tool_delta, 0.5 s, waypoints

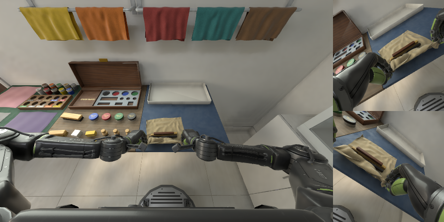R 94 565 266, -11 99 4, -9 -5 99, 0, tips 16 45 122, 21 59 125, 5 54 124, -13 53 122, -28 55 109. L -116 554 254, 24 97 0, -9 2 -100, 0, tips 15 -45 122, 21 -56 124, 4 -54 124, -13 -52 122, -28 -54 109. Base. Head 0 49. Camera 1405, 0 75 66, 100 0 0

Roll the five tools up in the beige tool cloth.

R497485519t500507497i500493498m500498499r500500500l500501500 L494520526t501492497i499507497m500502499r500500500l500500500
